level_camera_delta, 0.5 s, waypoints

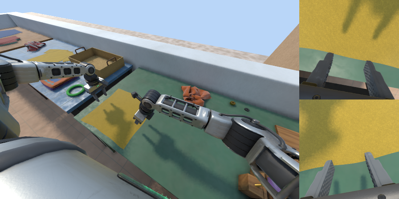R -53 480 293, -29 94 18, 52 0 85, 54. L -322 485 459, 1 100 0, -52 0 -85, 54. Base. Head 23 48. Camera 548, 0 74 67, 100 0 0

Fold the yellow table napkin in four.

R501553501 L498550499 B500500500
